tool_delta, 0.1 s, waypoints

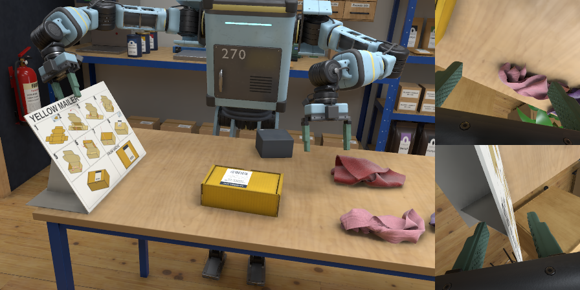R -434 311 1102, 40 80 -44, 84 -51 -17, 50. L 326 399 993, 6 93 -36, 98 0 18, 110. Base. Camera 571, 1 38 93, 100 -3 0

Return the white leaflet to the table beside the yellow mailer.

R500500519500500499480 L500500500500500500500 B500500500
